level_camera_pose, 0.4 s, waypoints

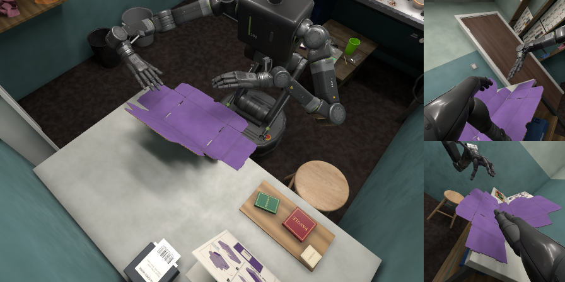R -256 900 822, 22 95 -23, 65 -32 -69, 30, tips 56 104 74, 27 145 96, 4 153 102, -17 145 97, -39 121 88. L 74 838 739, -70 71 -8, 70 71 8, 96, tips 15 21 118, 21 -112 121, 4 -112 122, -12 -112 119, -28 -109 99. Base. Camera 1804, 2 86 51, 100 -2 0
R436725455522595477565468431030t500500500i500500500m500500500r500500500l500500500 L519709435430571492570571508096t500500500i500500500m500500500r500500500l500500500 B500500500

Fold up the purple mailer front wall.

R445728453522595477565468431030i500501498m500501499l499502497 L519712436430571492570571508096t500488505i500510505m500510503r500508502l500506505
